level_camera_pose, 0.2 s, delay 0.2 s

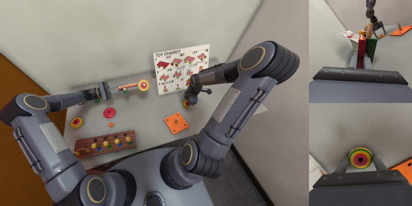R 230 655 444, 0 100 0, -6 0 -100, 73. L -211 545 490, 95 0 30, 23 64 -73, 17. Base. Camera 669, 0 82 57, 100 0 0
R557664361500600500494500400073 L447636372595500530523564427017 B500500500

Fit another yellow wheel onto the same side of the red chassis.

R555660361499600502494502400060 L447636372595499530524564427000
